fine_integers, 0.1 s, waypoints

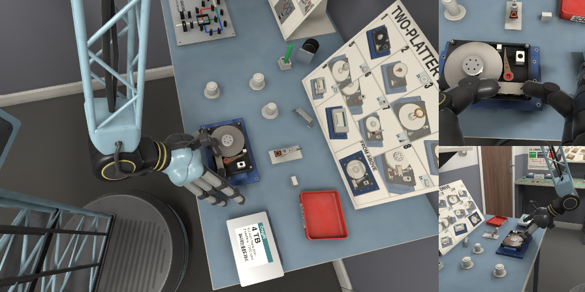R 453 293 59, 66 22 -71, 32 -95 0, 31, tips 0 -30 159, 30 105 172, 0 25 161, -30 96 176. Camera 472 103 658, -4 37 -93, 99 10 -1
45280,29322,5852,-27640,-4484,-11309,3118,0,-2980,15873,3034,10523,17207,0,2467,16053,-3035,9598,17564

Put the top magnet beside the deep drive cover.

45278,29331,6009,-27652,-4483,-11301,1656,0,-1469,15128,3034,10875,16964,0,-32,14717,-3034,9484,17602
